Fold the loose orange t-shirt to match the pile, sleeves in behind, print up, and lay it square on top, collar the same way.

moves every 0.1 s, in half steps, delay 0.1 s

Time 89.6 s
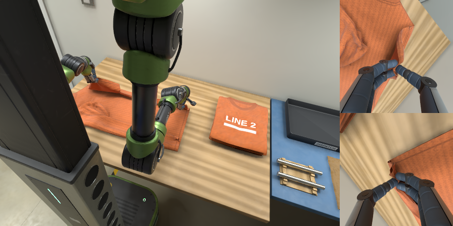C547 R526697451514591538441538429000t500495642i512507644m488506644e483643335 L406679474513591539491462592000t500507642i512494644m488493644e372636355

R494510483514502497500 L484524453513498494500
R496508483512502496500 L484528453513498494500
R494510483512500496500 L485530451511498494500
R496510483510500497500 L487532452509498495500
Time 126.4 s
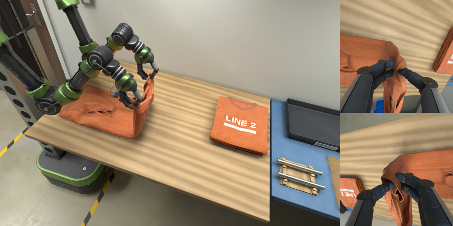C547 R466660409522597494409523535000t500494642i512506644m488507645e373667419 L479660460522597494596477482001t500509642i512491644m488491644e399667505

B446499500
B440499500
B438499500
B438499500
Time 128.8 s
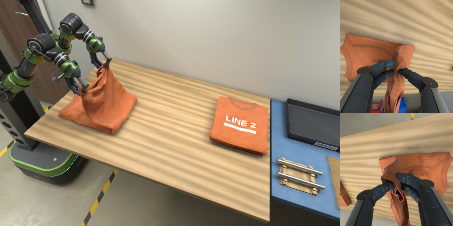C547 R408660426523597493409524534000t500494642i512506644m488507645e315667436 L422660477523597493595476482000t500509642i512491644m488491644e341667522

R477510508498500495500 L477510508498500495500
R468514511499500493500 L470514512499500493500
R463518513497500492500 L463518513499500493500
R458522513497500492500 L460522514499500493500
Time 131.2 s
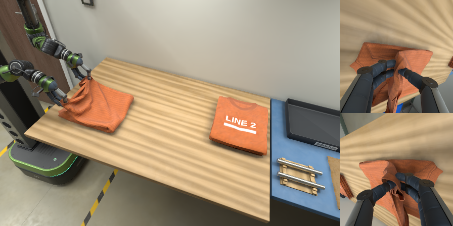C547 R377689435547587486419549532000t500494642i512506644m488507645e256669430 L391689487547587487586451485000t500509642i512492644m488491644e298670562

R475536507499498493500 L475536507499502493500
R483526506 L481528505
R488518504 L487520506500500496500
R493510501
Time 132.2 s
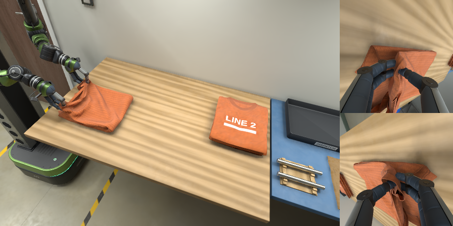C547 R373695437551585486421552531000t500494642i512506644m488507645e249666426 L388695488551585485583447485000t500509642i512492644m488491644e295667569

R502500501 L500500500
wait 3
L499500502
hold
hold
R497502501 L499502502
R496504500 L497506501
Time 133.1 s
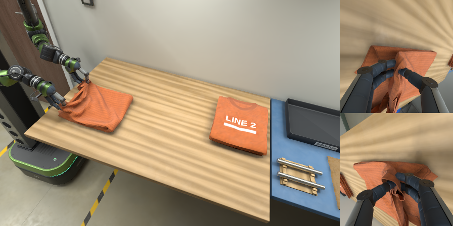C547 R374695437551585486421552531000t500494642i512506644m488507645e249667426 L388695488551585485583447485000t500509642i512492644m488491644e295667569

R492512503501502498500 L496514500
R490516504 L495520502
R489520506 L493526501
R489522506 L493528501
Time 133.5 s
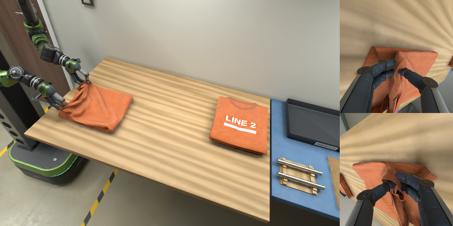C547 R373697437551585486421553532000t500494642i512506644m488507645e248666426 L387697488551585485583447485000t500509642i512492644m488491644e295667569

R489524506 L493528501499500502500
R489522506 L495528502
R489518506 L495522502
R491514505 L495516502
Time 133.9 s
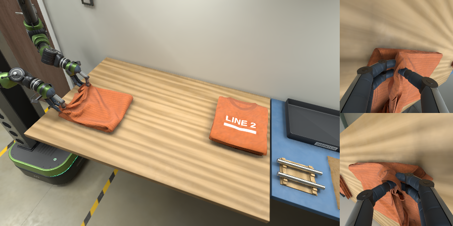C547 R371701438551585486422553532000t500494642i512506644m488507645e247666424 L386702488551585485584447485000t500509642i512492644m488491644e295666570

L497508501
hold
hold
hold
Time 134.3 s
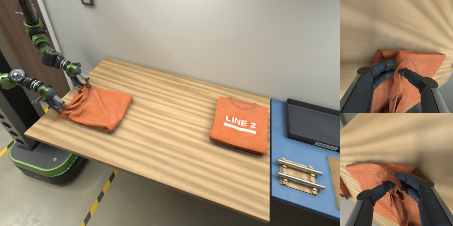C547 R370702439551585485421553532000t500494642i512506644m488507645e247665423 L386704489551585485584447485000t500509642i512492644m488491644e295666571

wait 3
Rt500513494i500490496m500489495 L498500499503498499500t500485493i500511496
R498498499499500502500t500508497i500494498m500493497 L498500499502498501500t500486494i500510496m500511496
Rt500507498i500495499m500494498 Lt500488495i500508497m500509497
Rt500503499i500498499m500497499 L500498500501500503500t500491497i500506498m500507498
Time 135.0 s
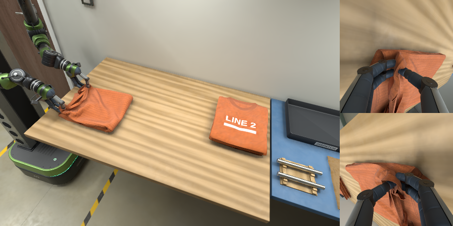C547 R370702438551585485421553532000t500494642i512507644m488507645e247665423 L386704488551585486584448485000t500509642i512491644m488491644e295666571

R500498500501500503500t500495502i500504501m500503501 Lt500493497i500505498m500506498
R500496500500500504500t500490502i500508501m500508501 L499496502501500503500t500496499i500502499m500503499
Rt500490503i500508502 L499496502500500504500t500504501i500496501m500497501
R500496500500500504500t500491502i500508502m500508501 L500494500500500504500t500509503i500492502m500492502
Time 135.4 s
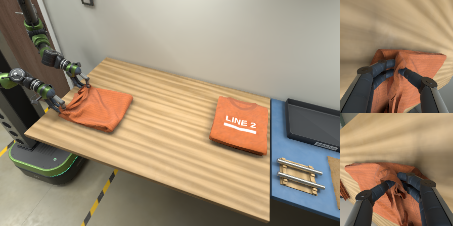C547 R370702438549586485420551532007t500488644i512512646m488512646e247666424 L386704489550586487585449485002t500509643i512490645m488491645e295667570

R499496502502500505500i500505501 L500494500500500504500t500509502m500492501
R499494502502500505500t500496500i500504500m500504500 L500494500502500505500t500509502i500493501m500492501
R498494499502500505500t500497500i500503500m500503500 L498494499502500505500t500505500m500496500
R498492499502500505500t500496500i500504500m500504500 L497494501502500505500t500504500i500496500m500496500
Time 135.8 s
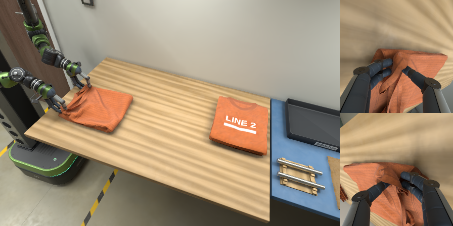C547 R370701439547587486419549533020t500481646i512518647m488518647e248666424 L386703488547587487586451485021t500520646i512482647m488482647e295667569

R500492500502498505500 L498494499502500505500t500503500i500496500m500497500
R499490502500498504500t500497500i500504500m500504500 L500492500502500505500t500503500i500496500m500496500
R499490502501500507500t500497500m500503500 L500490500501500507500t500503500i500496500m500496500
R497488501501500507500t500497500i500503500m500503500 L497486501501500507500t500503500i500497500
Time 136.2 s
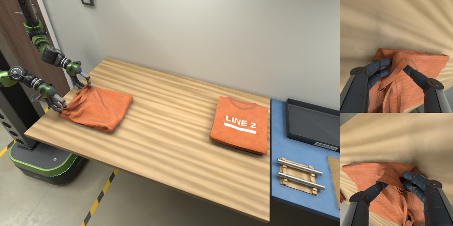C547 R370700439545589487417546532028t500477646i512522647m488522647e249666425 L386702489544589488587454484029t500523646i512478647m488478647e296667568

R496484500501500507500t500497500i500503500m500503500 L496484500501500507500t500504500i500497500m500496500
R495478502501500507500t500497500i500503500m500503500 L495480502501500507500i500497500
R493474501501500507500t500497500i500503500m500503500 L493474501503500508500t500503500i500497500m500497500
R492470503503500510500t500497500i500503500m500503500 L492470503503500508500m500498500
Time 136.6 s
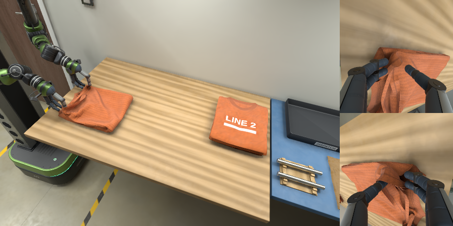C547 R369698439541590488416543533035t500473646i512526647m488526647e250667426 L385700489541591489589458484036t500527646i512474647m488474647e296668567

R492466503503500510500t500497500i500503500m500503500 L492466503503500510500t500503500i500497500m500497500
R492462503503500510500 L492462503503500510500
R490460504503500510500t500497500i500503500m500503500 L490460504503500510500t500503500i500497500m500497500
R490458504503500510500 L488458504503500510500
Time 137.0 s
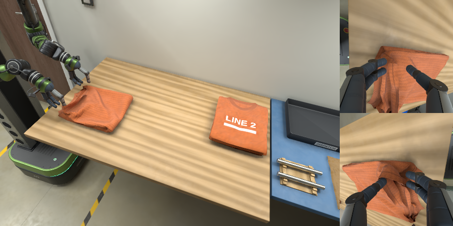C547 R368692439536593489414538534042t500470646i512529647m488529647e252668427 L384694489536593490591463483042t500530646i512471647m488471647e297669565

R490458504504500510500i500502500m500502500 L488458504503500510500t500502500i500498500m500498500
R490464503503500510500 L490464503503500510500
R493474501501500507500 L493472501
R495484502 L495484502
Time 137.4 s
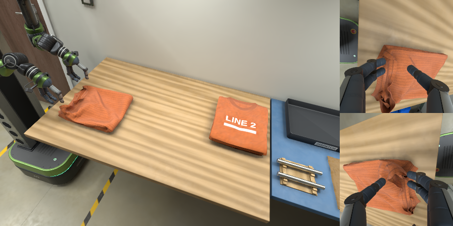C547 R367686440531595491412532534045t500468646i512531647m488531647e256669428 L382688490531595491593468483046t500532646i512469647m488469647e298669562

L497492501501500503500
hold
hold
hold
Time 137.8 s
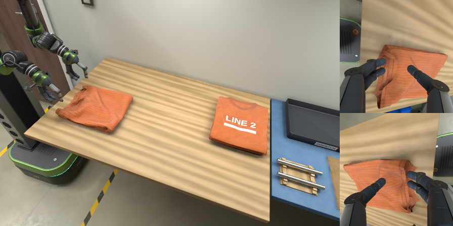C547 R366685440530595491411531534045t500468646i512531647m488531647e257669429 L382687490530595492594469483046t500532646i512469647m488469647e299670561

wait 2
B497500500
B487500500
B472500500
B458500500
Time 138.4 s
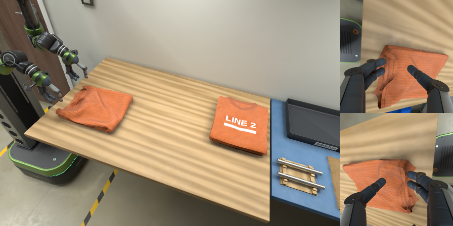C547 R365685440530595491411531534045t500468646i512531647m488531647e255669429 L381687490529595492594470483046t500532646i512469647m488469647e297670561

B450500500
B450500500
B457500500
B471500500
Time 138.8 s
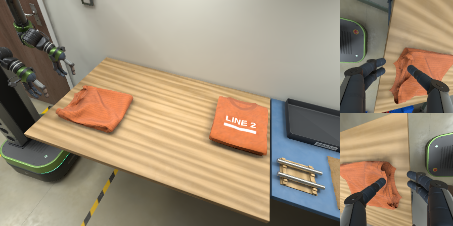C547 R344684447531595491412532534046t500468646i512531647m488531647e235669435 L360686497530595492593469483046t500532646i512469647m488469647e278670568

B488500500
R512506496501500503500
hold
hold
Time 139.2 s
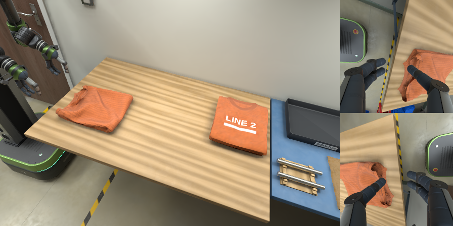C547 R337685449530595491412532534046t500468646i512531647m488531647e228670438 L353687499530595492594469483046t500532646i512469647m488469647e271670569

R493496501 L492496503
hold
hold
hold
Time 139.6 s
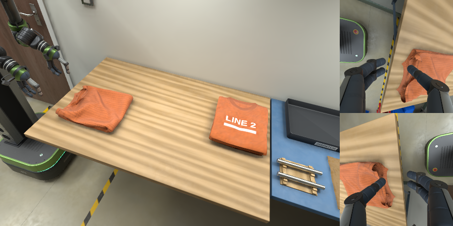C547 R338685449530595491411531534046t500468646i512531647m488531647e229669437 L353687499530595492594469483046t500532646i512469647m488469647e271670570

hold
hold
hold
hold
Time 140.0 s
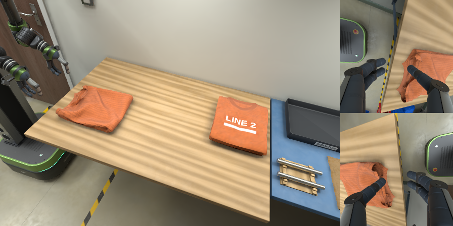C547 R338685449530595491411531534046t500468646i512531647m488531647e229669437 L353687499530595492594469483046t500532646i512469647m488469647e271670570

R500500500t500497500i500503500m500502500 L500500500t500502500i500497500m500498500
R503500499m500503500 L503500499t500504500i500496500m500496500
R507502499501500503500t500495500i500505500m500505500 L505502498501500503500t500504500i500496500m500496500
R512502498502500505500t500497500i500503500m500503500 L510502496500502504500t500503500i500497500m500496500
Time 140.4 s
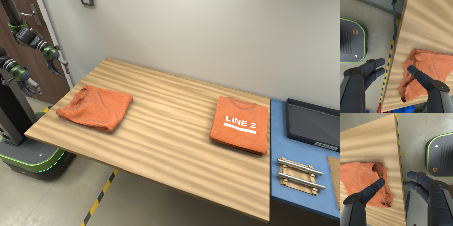C547 R338685449530595491411531534049t500466646i512533647m488532647e229670438 L353687499530595492594469483050t500534646i512467647m488467647e271670569

R516504498501502507500t500496500i500505500m500505500 L516504493502502505500t500504500i500496500m500496500
R520506497501502507500 L520506493503502508500i500496500m500496500
R526508495503502510500t500495500i500505500m500505500 L523508490503502510500t500504500i500495500m500496500
R530510495504502510500 L529508488504502512500t500504500m500496500
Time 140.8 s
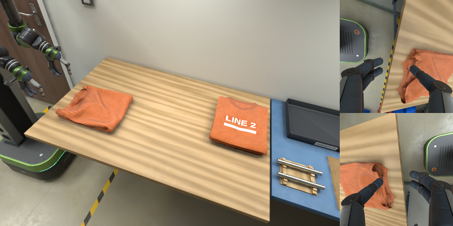C547 R340686448527596492411528535058t500462646i512537647m488537647e233671439 L356688498527596493594472481058t500538646i512463647m488463647e272671566

R535510494504502512500t500495500i500504500m500505500 L531510487504504512500t500504500i500496500m500496500
R536510495504502512500i500504500 L531508487504504512500t500504500i500496500m500496500
R535510494504502512500t500496500i500505500m500505500 L531510487504504512500t500504500i500495500m500496500
R535510494504502512500t500496500m500504500 L531508487504504512500t500504500m500496500
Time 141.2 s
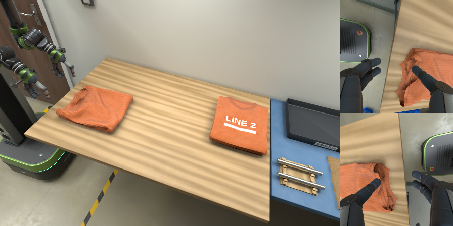C547 R345688447520598494409521537068t500457646i512542647m488542647e241672442 L360689496520598494596479479067t500543646i512458647m488458647e277672559

R535510493504502512500t500496500i500504500m500504500 L531510487504504512500t500504500i500496500m500496500
R535510493504502512500t500495500i500504500m500504500 L534508485504504510500t500504500i500496500m500496500
R535510493504502512500i500504500m500504500 L534508485504502510500t500504500i500496500m500496500
R535510494504502512500t500496500i500505500m500505500 L531510487504502512500t500504500i500496500m500496500
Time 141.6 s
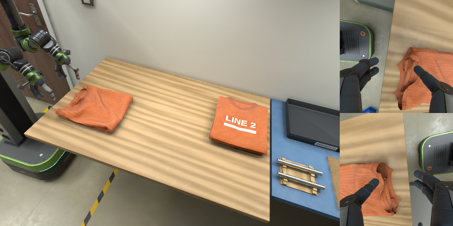C547 R351690446513599496409514538077t500452646i512546647m488546647e250673444 L366691493513599496596486477077t500548646i512454647m488454647e283673553

R535510494504502512500t500496500 L531510487504502512500t500504500i500496500m500496500
R535510494504502512500t500495500i500505500m500505500 L531508487504504512500t500504500i500496500m500495500
R533508494504502510500 L529506488503504510500t500504500i500496500
R527506496505500509500t500495499i500505499m500505499 L526506489503504510500t500504500i500495500m500495500
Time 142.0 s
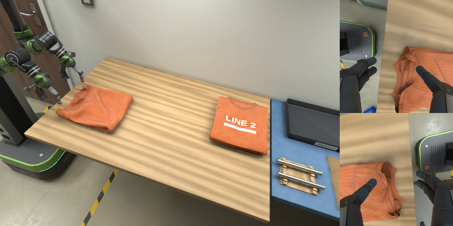C547 R357691445506600497408507539087t500447646i512551647m488551647e259673445 L371693491506600498597493475086t500552646i512449647m488449647e290673547

R521506496503500508500 L521506491503502508500t500504500
R517504496t500495500i500505500m500505500 L516504493502502505500t500505500i500495500m500495500
R512504498500500504500t500497500 L510504496
R507502499i500502500 L506502496501500503500
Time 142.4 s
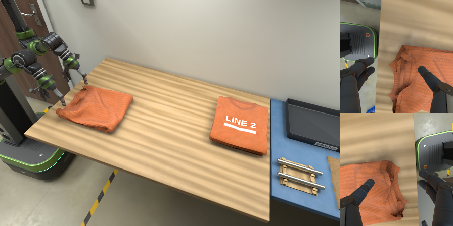C547 R361693444501600500408501540097t500442645i512556647m488556646e265672446 L375694490501600500596499474096t500557646i512444647m488444647e294672543

L503500499
hold
hold
R499498502
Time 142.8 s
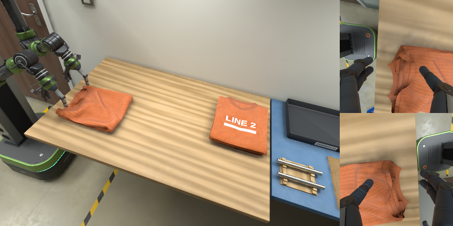C547 R362693444500600500408500540101t500440645i512558647m488559647e267672446 L376694489500600500596500474100t500559646i512442647m488442647e296672542

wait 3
R497502501 L498502499
R498508499502500501500 L498506499
R498516499 L498514499499500502500
R498524499 L497522501
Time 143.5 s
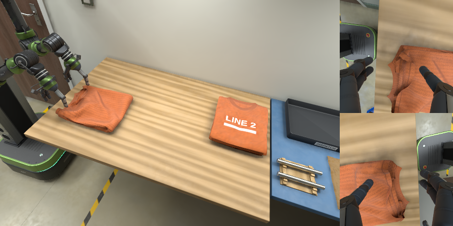C547 R362694444500600500408500540101t500440645i512558647m488559647e267672446 L376695489500600500596500474100t500559646i512442647m488442647e296672542

R499530502501502503500 L499528502
R499534502 L499532502501500503500
R499538502 L499534502
R498538499501500503500 L500534500501502503500
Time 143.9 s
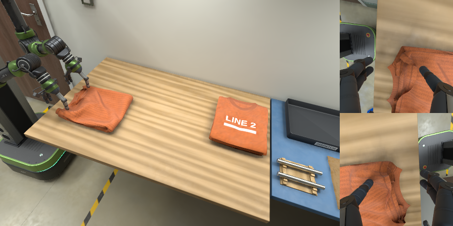C547 R362699444498600501408498540101t500440645i512558647m488559647e266672446 L376700489499600500596501474100t500559646i512442647m488442647e295672543

R498538499 L498532499
R498534499501500503500 L498530499499500502500
R498526499 L499524502499500502500
R499518502 L499516502
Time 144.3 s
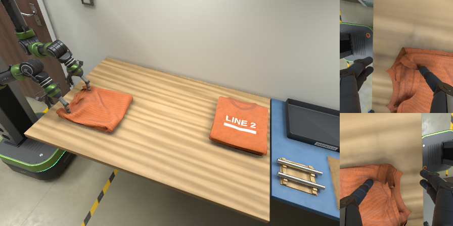C547 R362705444497600501408497540101t500440645i512558647m488559647e265672445 L376705489497600501596503473100t500559646i512442647m488442647e294673544

hold
hold
R498500499
hold
hold
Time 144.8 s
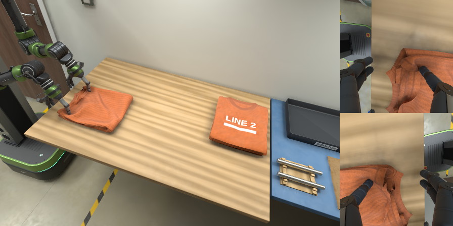C547 R362707444497600501409497540101t500440645i512558647m488559647e265672445 L376706489497600500596503473100t500559646i512442647m488442647e294673544

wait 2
R497500501 L498500499
R497502501 L498502499
hold
R499504502 L497504501
hold
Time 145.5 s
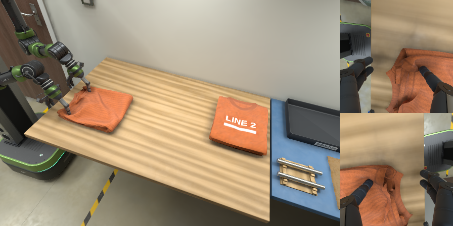C547 R362707444497600501409497540101t500440645i512558647m488559647e264673445 L376707489497600500596503473100t500559646i512442647m488442647e294673544

R500504500t500501500
R498502499 L499502502
hold
L498504499
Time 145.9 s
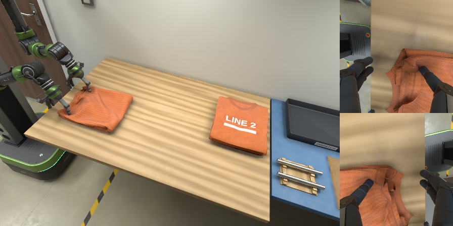C547 R362707444497600501409497540101t500441645i512558647m488559647e264673445 L376707489497600500596503473100t500560646i512442647m488442647e294673544

hold
L498504499
hold
R497502501 L497502501
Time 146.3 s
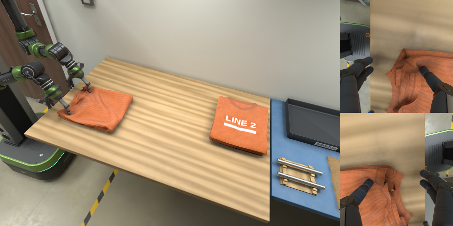C547 R362707444497600501409497540101t500441645i512558647m488559647e264673445 L376708489497600500596503473101t500560646i512442647m488442647e294673544

R495502502 L495502502t500500499
R492500503 L492502503
R490500503t500500501 L490500503
R487500506 L488500504
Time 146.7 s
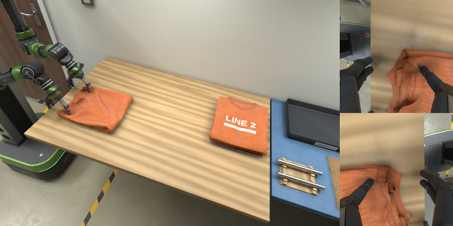C547 R362708445497600501409497540101t500440645i512558647m488559647e264673445 L375708489497600500596503473102t500561645i512442647m488442647e293673545

R483500506 L485500505t500498501
R480500507 L480500507
R475500507t500502500 L477500508
R475500509 L475500507
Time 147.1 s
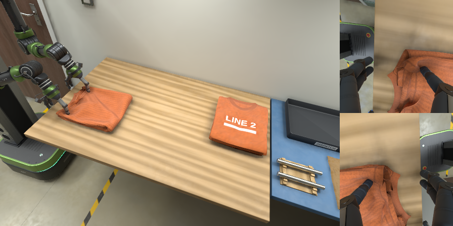C547 R359708445497600501409497540102t500439646i512558647m488559647e262673445 L373708490497600500596503473102t500561645i512442647m488442647e292673546

R475500509 L475500507t500497501
R473502509t500502500 L475502507
R473502509 L475502509
R473502509 L475500509
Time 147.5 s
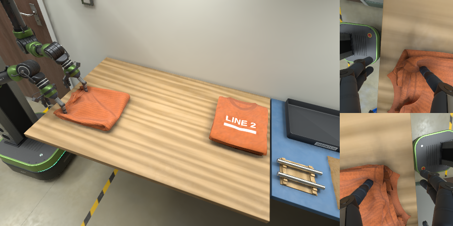C547 R355708447497600501408497540101t500440646i512558647m488559647e258673445 L370708491497600500596503473101t500560645i512442647m488442647e289673548

R473500509 L475500509
R475500509 L475500509
R475500509 L475502509
R473502509 L475502509
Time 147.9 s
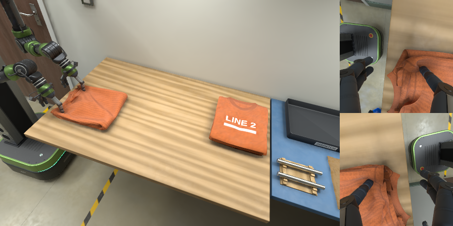C547 R352708448497600501409497540101t500440646i512558647m488559647e254673445 L366708493497600500596503473101t500560646i512442647m488442647e286673550

R473500509 L475500507
R473500509 L475500507
R473500509 L475500509
R475502509 L475502509
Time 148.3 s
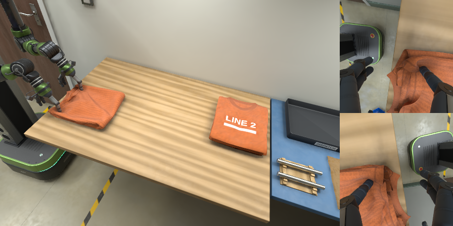C547 R347708449497600501409497540101t500440645i512558647m488559647e251673444 L362708494497600500596503473101t500560646i512442647m488442647e283673552

R475500509 L475502509t500497500
R475500509 L475500507
R473500509 L475500507
R473500509 L475500507
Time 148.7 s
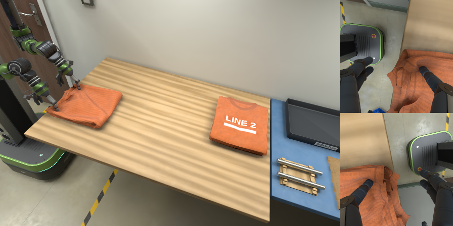C547 R344708451497600501408497540101t500440645i512558647m488559647e247673444 L358708495497600500596503473100t500559645i512442647m488442647e280673555

R473500509 L473500509
R473502509 L475500509
R473500509 L475502509t500499501
R473500509 L475502507
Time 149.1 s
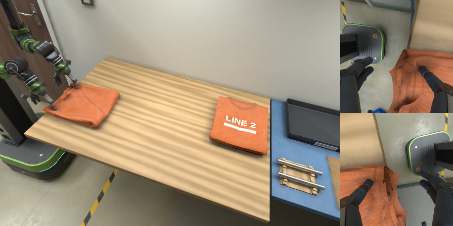C547 R340708452497600501408497540101t500440645i512558647m488559647e243673443 L355708496497600500596503473100t500559645i512442647m488442647e278673557

R475500509 L475500507
R477502508t500502500 L478500506
R480500507 L480500507
R483500506 L483502506
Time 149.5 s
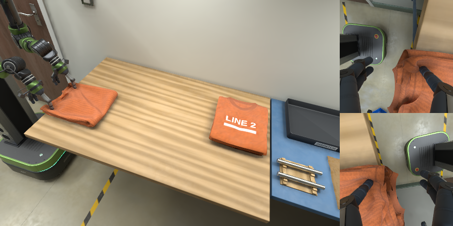C547 R336708453497600501408497540101t500440645i512558647m488559647e240672442 L351708497497600500596503473101t500560646i512442647m488442647e276672560

R485500505 L485502505
hold
R492502503 L492500503
hold
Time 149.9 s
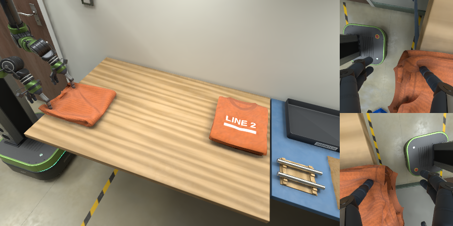C547 R334708454497600501408497540101t500441645i512558647m488559647e238672441 L349708498497600500596503473101t500560646i512442647m488442647e274672562

hold
hold
R498500499
hold
Rt500502501 Lt500497500
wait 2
R497504501499500493500 L498504499499500493500
R496510500495500485500 L499508497497500486500t500499500
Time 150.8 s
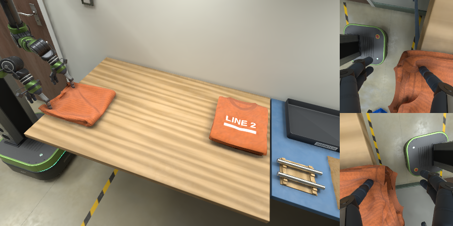C547 R334708454497600501408497540101t500441646i512558647m488559647e238672441 L349708498497600500596503473100t500559645i512442647m488442647e274672562

R496514500493498480500 L496512499496500479500
R496514500490498477500t500501500 L496514499493500475500
R496516500491500475500 L496514500491500475500
R497516501491500473500 L497514501489500474500
